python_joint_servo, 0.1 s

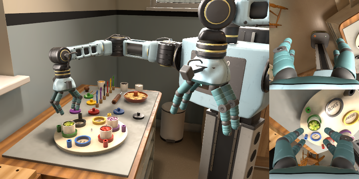R joints 96 86 -98 94 -82 87 8, 425 -466 153, 1 13 -99, -100 1 -1, 52, tips 18 -34 130, 19 34 131, -19 34 131, -19 -34 131. L joints 142 37 -119 106 -50 87 -33, 411 139 334, 0 0 -100, 0 -100 0, 112, tips 19 66 131, 19 -66 131, -19 -66 131, -19 66 131. Torso joints 669. Base. Camera 857 385 561, -65 -68 -33, -73 69 2
right.servo_j([1.683, 1.506, -1.702, 1.641, -1.433, 1.523, 0.144])
right.gripper.move(0.052)
right.move_thumb(0.018, -0.034, 0.130)
right.move_index(0.019, 0.034, 0.131)
right.move_middle(-0.019, 0.034, 0.131)
right.move_ring(-0.019, -0.034, 0.131)
left.servo_j([2.479, 0.653, -2.071, 1.844, -0.879, 1.524, -0.581])
left.gripper.move(0.112)
left.move_thumb(0.019, 0.066, 0.131)
left.move_index(0.019, -0.066, 0.131)
left.move_middle(-0.019, -0.066, 0.131)
left.move_ring(-0.019, 0.066, 0.131)
torso.move(0.669)
base.move(0.000, 0.000, 0.000)

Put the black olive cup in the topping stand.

right.servo_j([1.693, 1.504, -1.691, 1.637, -1.428, 1.546, 0.146])
